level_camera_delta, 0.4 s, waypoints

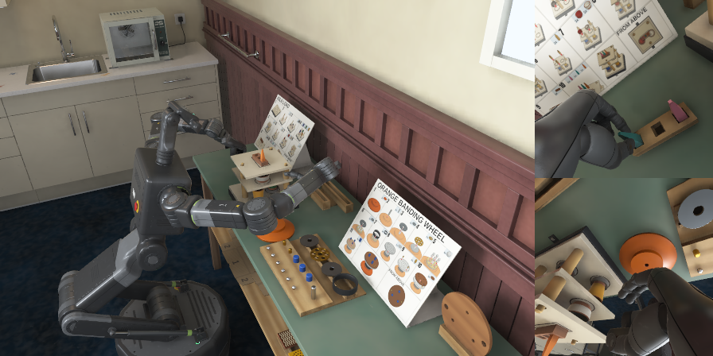R 38 919 1510, -74 9 67, -2 99 -15, 52, tips 15 13 124, 24 80 125, 6 81 125, -10 41 66, -22 39 59. L -181 1069 1966, 0 100 0, -93 0 -38, 0, tips 15 -37 123, 17 -55 124, 6 -44 72, -10 -40 63, -22 -39 57. Base. Camera 1120, -2 51 86, 100 4 0

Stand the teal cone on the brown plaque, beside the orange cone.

R500500500500500500501t500501500i500499500m500500500r500500500l501500500 L500474498t505464480i507535478m500500496r500500496l501499497 B500500500
